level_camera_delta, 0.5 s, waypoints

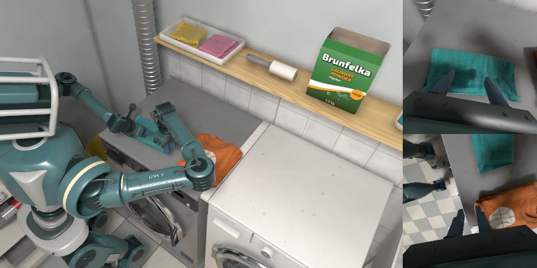R -119 990 799, 1 100 0, 59 0 81, 26. L -256 1085 991, 37 76 53, 81 0 -58, 68. Base. Camera 1998, 1 75 66, 100 -1 0

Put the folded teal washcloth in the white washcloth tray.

R504493484500492500500 L519508494506491494500 B500500500
